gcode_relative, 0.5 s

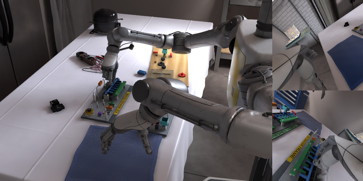R 654 -284 72, 1 7 -100, 17 98 7, 3, tips 16 37 134, 17 66 135, 7 48 68, -11 47 60. L 454 359 256, 0 0 -100, -100 0 0, 104, tips 9 10 133, 25 -112 135, 6 -113 135, -11 -113 131. Base. Camera 327 1006 875, 13 -83 -54, -99 -15 -1

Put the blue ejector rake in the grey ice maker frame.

T1 G91 G1 X-0.1 Y-0.3 Z-6.2 A-2.3 B0.2 C0.0 S0.0
